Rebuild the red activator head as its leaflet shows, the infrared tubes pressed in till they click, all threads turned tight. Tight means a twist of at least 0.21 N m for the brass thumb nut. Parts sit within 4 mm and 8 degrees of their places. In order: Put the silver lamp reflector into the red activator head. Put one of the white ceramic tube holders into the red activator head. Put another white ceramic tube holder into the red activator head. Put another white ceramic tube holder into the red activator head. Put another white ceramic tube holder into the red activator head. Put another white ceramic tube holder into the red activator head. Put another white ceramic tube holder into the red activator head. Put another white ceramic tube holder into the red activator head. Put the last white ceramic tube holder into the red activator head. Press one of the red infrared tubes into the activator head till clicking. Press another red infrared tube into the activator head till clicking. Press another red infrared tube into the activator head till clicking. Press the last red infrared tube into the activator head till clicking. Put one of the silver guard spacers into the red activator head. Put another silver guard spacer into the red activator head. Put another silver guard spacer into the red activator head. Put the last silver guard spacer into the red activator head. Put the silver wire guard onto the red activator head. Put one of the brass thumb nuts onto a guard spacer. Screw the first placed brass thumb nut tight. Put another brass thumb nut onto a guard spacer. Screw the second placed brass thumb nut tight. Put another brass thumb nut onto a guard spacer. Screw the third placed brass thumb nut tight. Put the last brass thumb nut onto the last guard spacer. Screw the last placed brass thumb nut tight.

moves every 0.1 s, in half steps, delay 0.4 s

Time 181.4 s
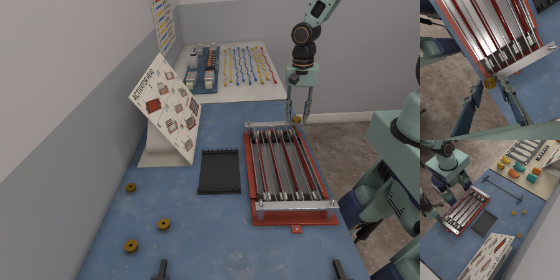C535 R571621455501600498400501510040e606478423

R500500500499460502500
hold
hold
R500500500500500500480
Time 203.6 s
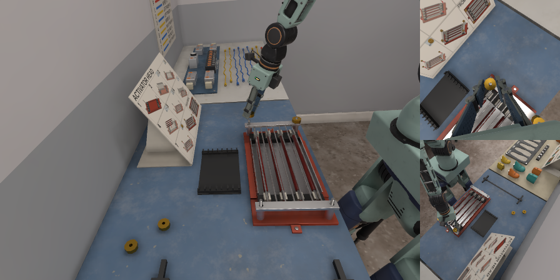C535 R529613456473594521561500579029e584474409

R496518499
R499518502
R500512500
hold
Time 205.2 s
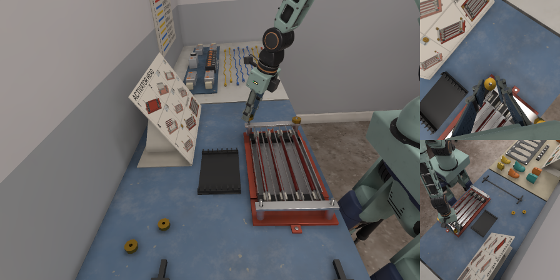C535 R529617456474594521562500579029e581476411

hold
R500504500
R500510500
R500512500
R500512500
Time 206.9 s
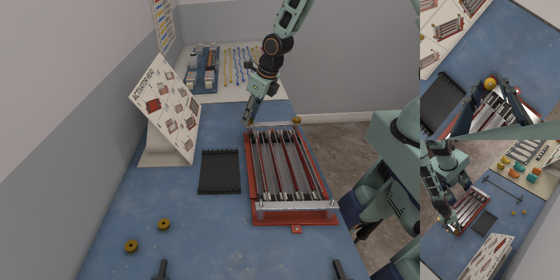C535 R529620456474594520562500579041e579478412

R499504502481500477500
R497504501483500478500
R497502501491500486500
R500500500
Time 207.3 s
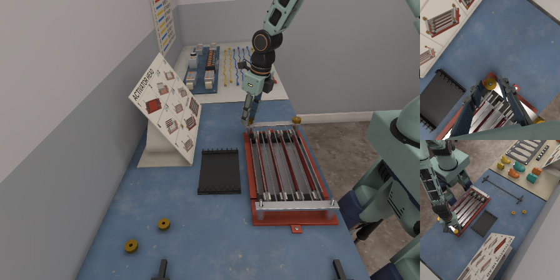C535 R528621457487599510562500579041e575482415

hold
R500500500501500503479
hold
R500500500500500500500
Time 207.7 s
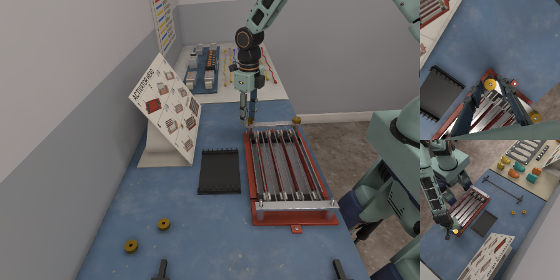C535 R528621457500600500562500579041e571486417

hold
hold
hold
hold
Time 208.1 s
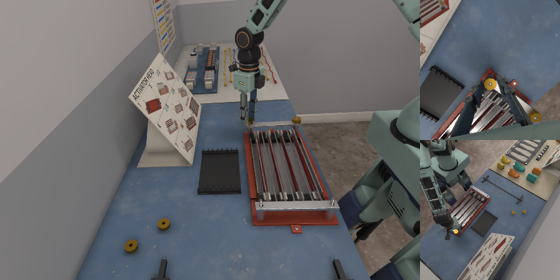C535 R528621457499600501562500579032e571486417

hold
R501500498500542500500
R501500498500586500500
R499500497501600498500
R499500497501600498500
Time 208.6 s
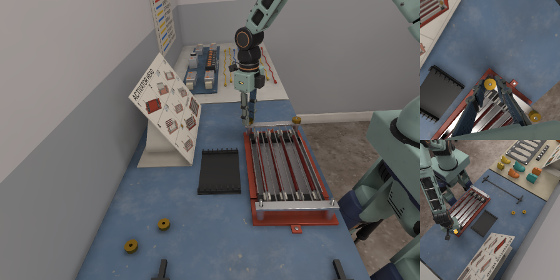C535 R528621457500600501562500579029e571486417

R499500497500602500500
R499500497500602500500
R496500499498600499500
R496498499498602499500e476506480
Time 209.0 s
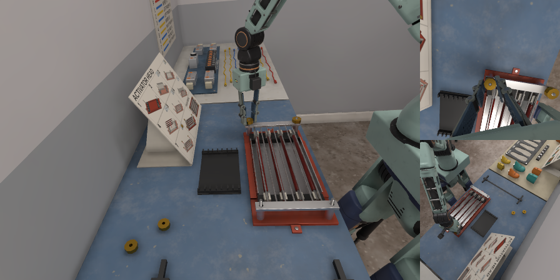C535 R528621457500600501598500521029e566486412

R496498499501602498500
R496498499501602498500
R494498498501602498500
R494498500500602500500
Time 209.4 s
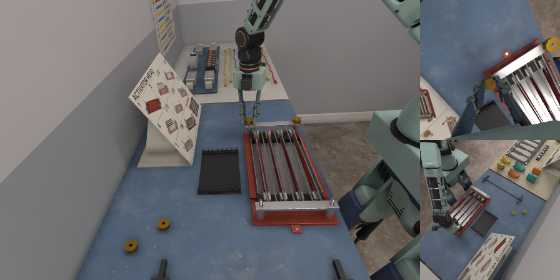C535 R529621457500600500585500448029e560487407

R494498500500600500500
R494498500500600500500
R493498502500602500500
R493498502500602500500e476514478
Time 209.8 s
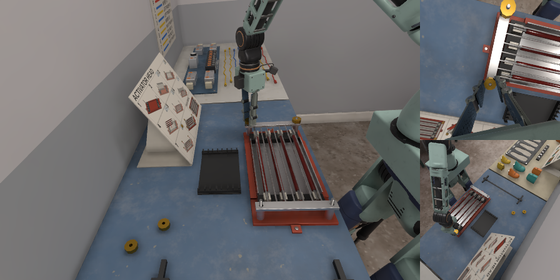C535 R529621457500600500525500403029e554489401

R495498502500602500500
R494498504500602500500
R494498504500602500500
R496498505500594500500e460536460
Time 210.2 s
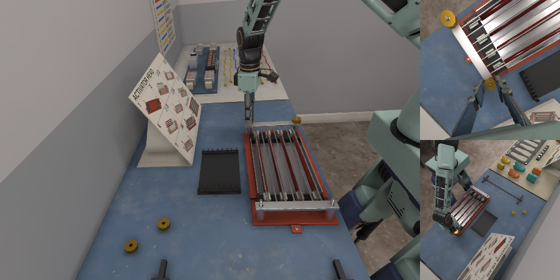C535 R529622456500600500452500413029e549491396

R496498505502558501500
R496498505503522499500
hold
hold
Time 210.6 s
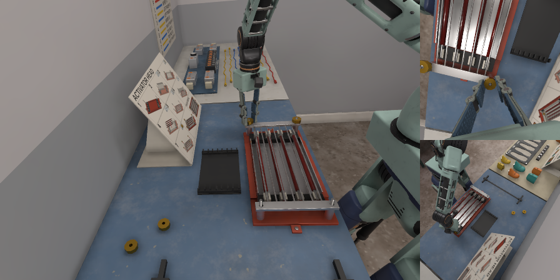C535 R529622456500600499405499469029e542497390

R496498505502498501511
hold
hold
R499498502501500498500
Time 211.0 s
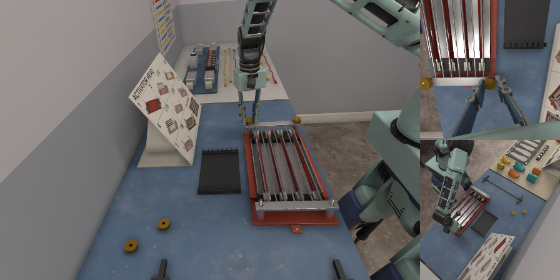C535 R528622456500600499402500478029e541498388

R502500501501492498500
R502500501500454500500
R500500500500414500500
R500500500500394500500
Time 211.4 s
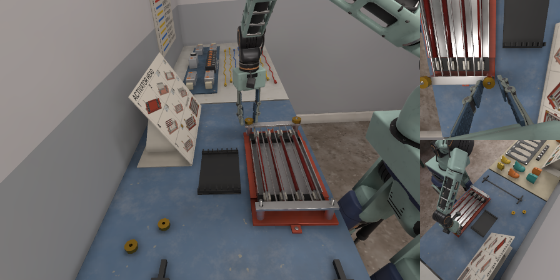C535 R528621457499600500403499478040e541498388

R500500500500390500500
R500500500499390502500
R500500500499390502500
R503500499500390500500
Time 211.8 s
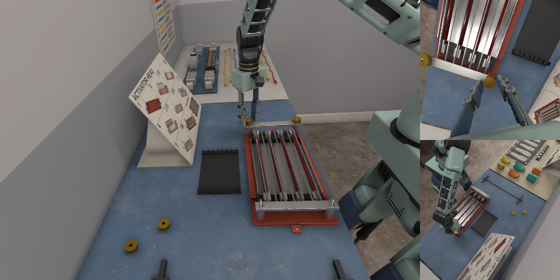C535 R528621457500600500428500430040e544495392

R501498498500390500500
R500500500500390500500
R500500500500390500500
R500500500500390500500
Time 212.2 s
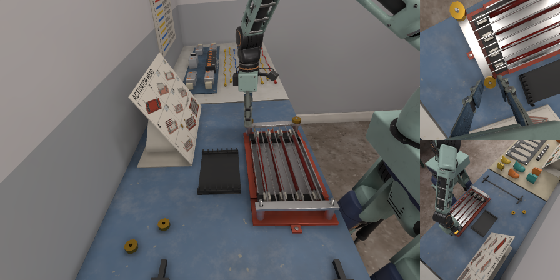C535 R528621457500600500493500400040e549492396

R500500500497390501500
R500500500497392501500
R500500500500392500500
R501500498500392500500
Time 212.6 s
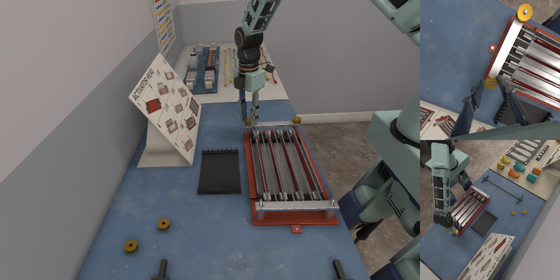C535 R528621457501600501577500436040e556488403

R500500500500390500500
R499500502499390502500
R500500500499392502500
R500500500500392500500
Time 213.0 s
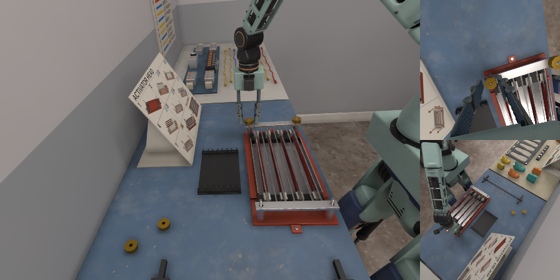C535 R528621457501600501600499502040e561487407

R501500498500392500500
R500500500498392499500
R500500500498392499500
R500500500499392502500
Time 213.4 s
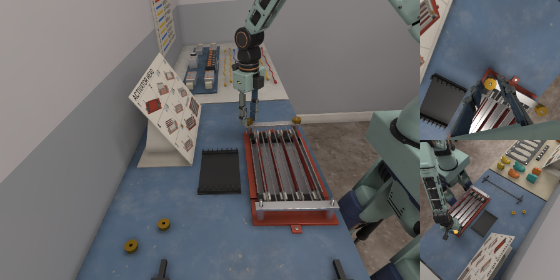C535 R528621457500600501557499582040e568486414

R500500500499390502500
R500500500500392500500
R500500500500392500500
R501500498499392502500
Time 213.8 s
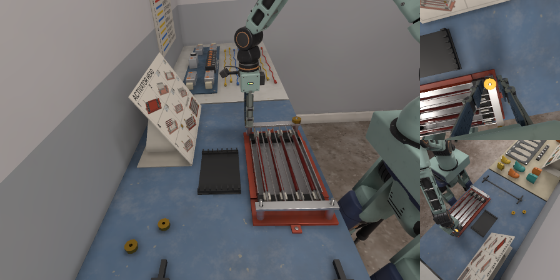C535 R528621457500600500478500598040e575487420

R500500500499390502500
R500500500500388500500
R500500500500390500500
R500500500499392502500
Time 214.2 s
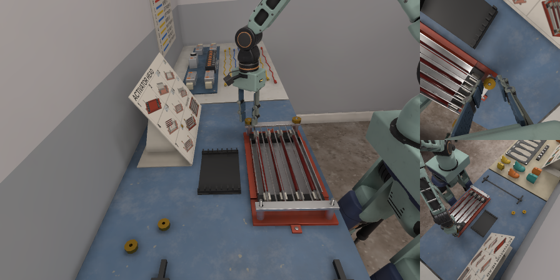C535 R528621457500600500414500550040e581488426

R500500500499390502500e534522533
R501502498500392500500
R500500500500398500500
R500500500500436500500
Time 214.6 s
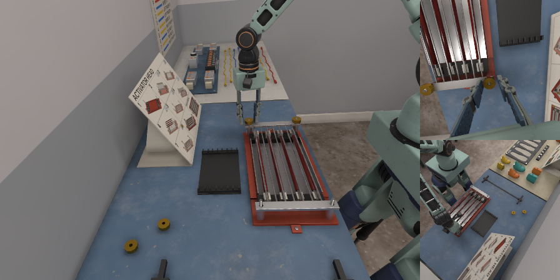C535 R528621457500600500405500469040e587491432

R500500500500478500500
hold
R500500500498502499480
hold
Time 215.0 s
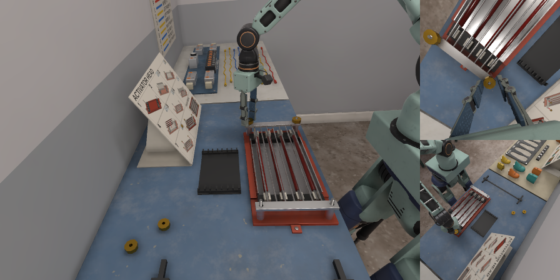C535 R528621457500600500444500417040e592495436

hold
hold
hold
hold
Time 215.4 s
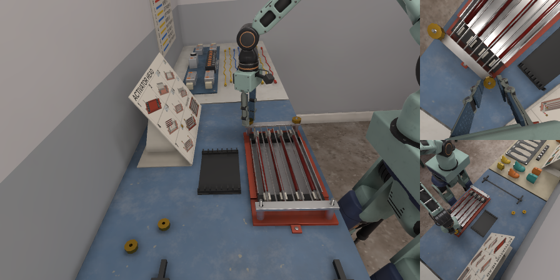C535 R528621457501600499447500415029e593496437

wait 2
R498500499502546501500
R498500499502592501500
R498500499500608500500
R499500497500610500500
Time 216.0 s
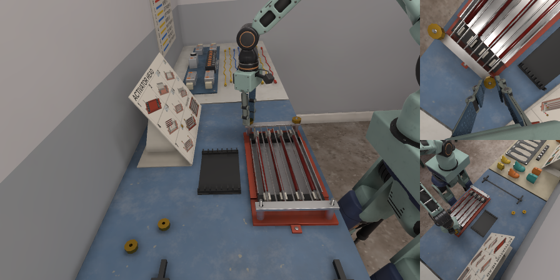C535 R528621457501600499447500415029e593496437

R499500497501612498500
R496500499501610498500
R496500499501610498500
R496500499501612498500
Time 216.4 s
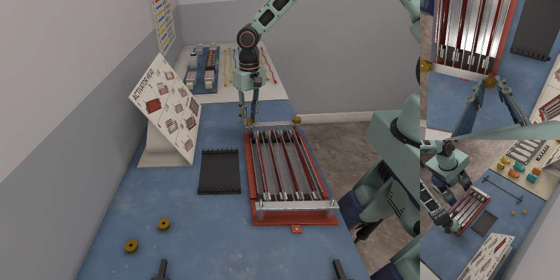C535 R528621457500600499403499474029e588492432

R496500499501610498500
R496500499501612498500
R496500499501612498500
R496500499499612497500e471496476
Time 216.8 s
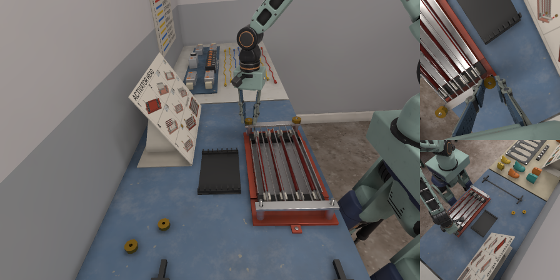C535 R528621457499600500411499545029e583489427

R496500500499612497500
R496500500500610500500
R496500500500610500500
R496500500500612500500
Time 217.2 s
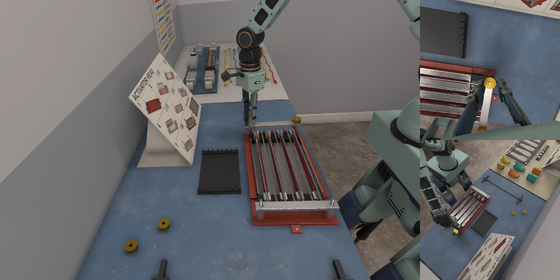C535 R529621457500600500484500599029e575486420

R496500500500610500500
R496500500500610500500
R497500503501608498500
R497500503501610498500
